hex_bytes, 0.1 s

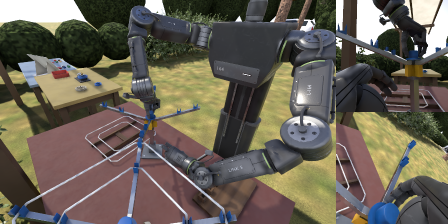R -81 389 628, 1 100 1, 20 -1 98, 37, tips 12 14 105, 20 64 105, 5 64 105, -8 34 56, -18 33 49. L 20 482 488, -21 53 82, 84 53 -12, 40, tips 12 -13 105, 20 -66 105, 5 -65 105, -9 -34 55, -18 -33 50. Base. Camera 641, 0 52 86, 100 -1 0

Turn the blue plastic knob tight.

800800800800800800AA98008138008007ED8008007ED8008008008008008008008008008008008008007FC800800800800800800800800800800800800800800800800800800
